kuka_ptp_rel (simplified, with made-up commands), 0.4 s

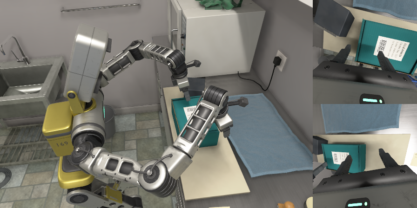R joints 111 43 -83 79 -78 90 33, 545 -206 1118, 31 25 -92, 14 -97 -21, 80. L joints 112 18 -87 83 -87 101 58, 498 64 1082, 27 11 -96, -9 -99 -14, 80. Torso joints 350. Base. Camera 225 -728 1746, 12 74 -66, 98 -21 -6

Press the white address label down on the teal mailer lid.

R: PTP_REL {A1 0.00, A2 -0.09, A3 -0.01, A4 -0.23, A5 0.02, A6 0.04, A7 -0.12}
L: PTP_REL {A1 11.81, A2 7.60, A3 -4.19, A4 9.38, A5 11.47, A6 0.29, A7 2.06}
